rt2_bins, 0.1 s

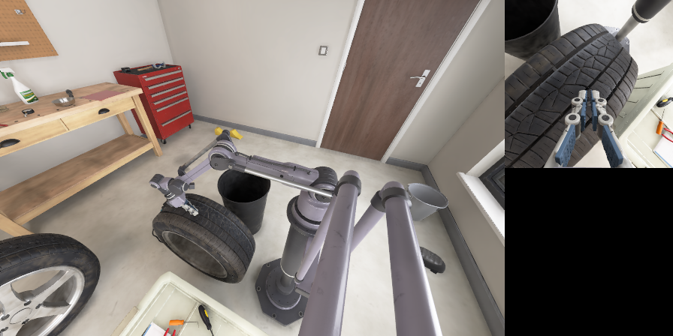R 516 74 687, -40 -20 -90, -70 70 16, 6. Camera 36 403 1396, 33 -69 -64, -90 -43 0

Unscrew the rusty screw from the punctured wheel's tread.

0 128 128 128 127 128 142 255
